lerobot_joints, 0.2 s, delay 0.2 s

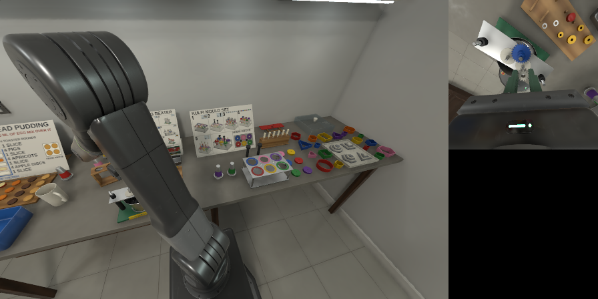R joints -43 24 98 0 58 -1, 400 233 170, 0 0 -100, 69 -72 0, 21. Torso joints 474. Base. Camera -87 -21 685, 74 -20 -65, -27 -96 0
{"j1.pos": -43.3, "j2.pos": 23.8, "j3.pos": 98.4, "j4.pos": 0.3, "j5.pos": 57.6, "j6.pos": -0.5, "grip.pos": 19, "t1.pos": 474.4, "forward.pos": 0.0, "left.pos": 0.0, "turn_left.pos": 0.0}

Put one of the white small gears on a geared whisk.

{"j1.pos": -43.5, "j2.pos": 25.6, "j3.pos": 99.5, "j4.pos": 0.3, "j5.pos": 54.8, "j6.pos": -0.4, "grip.pos": 0, "t1.pos": 474.4, "forward.pos": 0.0, "left.pos": -0.2, "turn_left.pos": 0.0}
